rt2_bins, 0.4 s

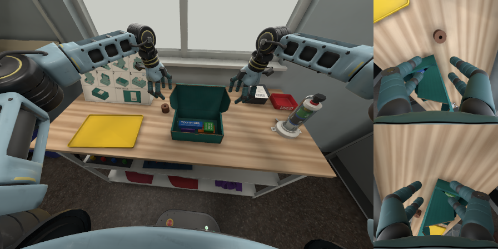R 602 -171 177, 11 14 -98, -94 -32 -15, 52, tips 18 -34 131, 19 34 131, -19 34 131, -19 -34 131. L 600 163 175, 12 -14 -98, 94 -30 16, 52, tips 19 34 131, 19 -34 131, -19 -34 131, -19 34 131. Base. Head 6 50. Camera 132 8 520, 63 6 -77, 10 -100 0

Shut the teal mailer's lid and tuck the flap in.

0 121 151 128 128 127 128 137 128 128 128 128 128 128 128 128 128 128 128 128 121 104 129 127 127 128 135 128 128 128 128 128 128 128 128 128 128 128 128 128 128 128 128 128
